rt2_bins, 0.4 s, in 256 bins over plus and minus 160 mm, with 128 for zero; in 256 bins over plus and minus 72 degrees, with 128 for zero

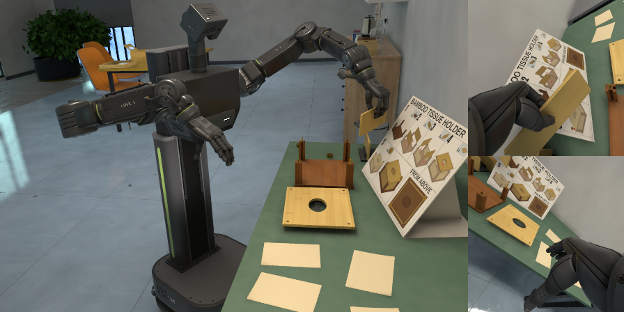R 450 -310 206, 1 0 -100, 92 39 1, 81, tips 13 -10 103, 18 89 104, 3 90 105, -11 90 102, -24 88 86. L 616 255 213, 0 0 -100, -99 17 -1, 2, tips 12 -30 105, 17 -45 106, 3 -44 105, -11 -41 103, -23 -40 91. Base. Camera 1183 -942 592, -67 65 -37, 71 70 -6

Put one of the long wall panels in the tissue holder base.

0 128 128 128 128 128 128 0 128 128 128 128 128 128 128 128 128 128 128 128 128 128 128 118 115 120 129 128 141 255 128 128 128 128 128 128 128 128 128 128 128 128 128 128 128 128 128 128
